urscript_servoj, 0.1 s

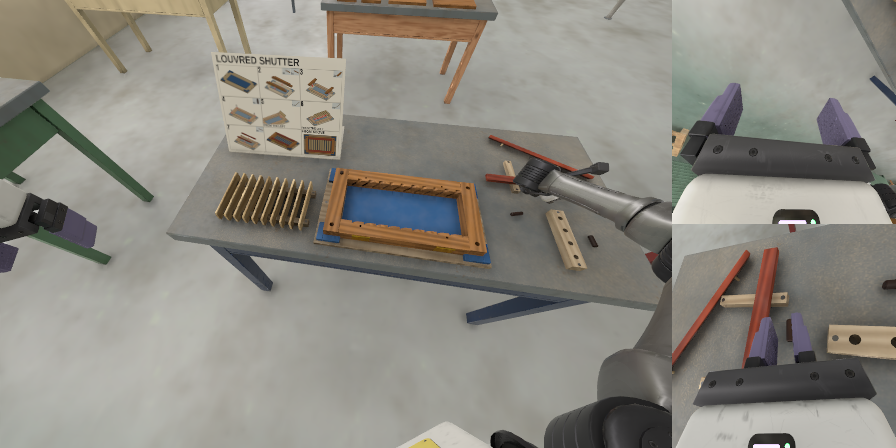R joints 70 80 -96 73 -147 81 123, 384 -815 48, -19 -85 -50, -95 28 -13, 21. L joints 117 56 -102 101 107 -97 45, 501 323 290, 0 0 -100, 0 -100 0, 94. Torso joints 306. Base. Head -21 60. Camera 222 -24 587, 47 -18 -87, -36 -93 0
servoj([1.2151, 1.3917, -1.6810, 1.2703, -2.5592, 1.4144, 2.1554]) # right
rq_move(199) # right
servoj([2.0465, 0.9798, -1.7885, 1.7698, 1.8645, -1.6976, 0.7820]) # left
rq_move(0) # left
set_torso([0.306])
set_base([0.000, 0.000, 0.0000])
set_head([-0.3643, 1.0457])

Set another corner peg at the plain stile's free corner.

servoj([1.2124, 1.3836, -1.6810, 1.2569, -2.5527, 1.4186, 2.1594]) # right
set_base([0.000, 0.000, -0.0001])
set_head([-0.3633, 1.0458])
